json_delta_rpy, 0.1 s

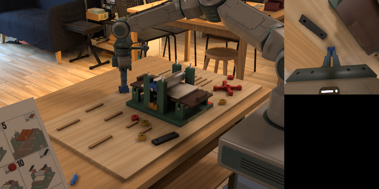R 718 14 49, 0 1 -100, -80 60 0, 7. Base. Camera -227 935 615, 61 -67 -42, -74 -67 -2

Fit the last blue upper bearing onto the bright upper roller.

{"arm": {"position": {"x": -0.4, "y": -0.3, "z": 12.5}, "grip": 0.00}}
